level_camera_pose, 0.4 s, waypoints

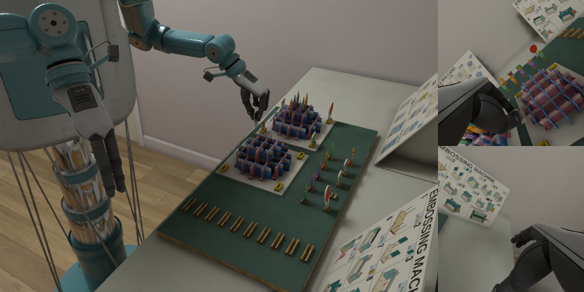R -194 380 504, 0 100 0, 48 0 -88, 96, tips 15 -12 123, 21 106 124, 4 106 125. L 95 579 996, 8 100 -4, -89 9 44, 0, tips 15 -40 124, 16 -53 125, 7 -45 63. Base. Camera 710, -1 56 83, 100 3 0
R452595376500600500548500412096t500500500i500500500m500500500 L524645499508600496411509544000t500500500i500500500m500500500 B500500500

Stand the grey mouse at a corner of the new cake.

L520658504508600496411509544000t501491496i502510496
